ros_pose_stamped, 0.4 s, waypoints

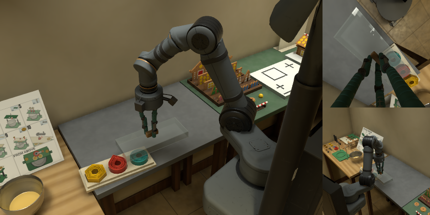R 496 69 106, -1 -1 -100, -97 25 0, 25. Base. Camera -233 677 944, 59 -53 -61, -68 -73 -2
pose: {position: {x: 0.4963, y: 0.0690, z: 0.1059}, orientation: {x: 0.614, y: -0.789, z: 0.000, w: 0.004}}
gripper: {position: 0.0253}
base: {forward: 0.0000, left: 0.0000, turn_left: 0.000}

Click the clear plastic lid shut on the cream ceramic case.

pose: {position: {x: 0.5163, y: 0.1822, z: 0.1036}, orientation: {x: 0.634, y: -0.773, z: 0.000, w: 0.000}}
gripper: {position: 0.0183}
base: {forward: -0.0002, left: -0.0005, turn_left: 0.000}
